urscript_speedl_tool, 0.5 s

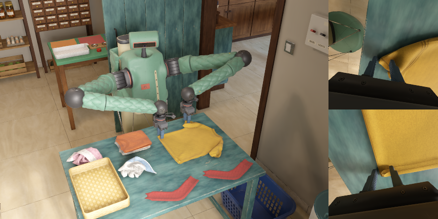R -33 1263 1681, -1 100 1, 44 1 -90, 35. L 144 1263 1844, 0 100 0, 47 0 -88, 35. Base. Camera 1282, 0 54 84, 100 1 0

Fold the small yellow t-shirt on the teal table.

speedl(in_tool([-0.001, -0.001, 0.009, 0.00, 0.00, 0.00]), a=5) # right
rq_move(175) # right
speedl(in_tool([-0.001, -0.001, 0.008, 0.00, 0.00, 0.00]), a=5) # left
rq_move(174) # left
set_base([0.000, 0.000, 0.000])
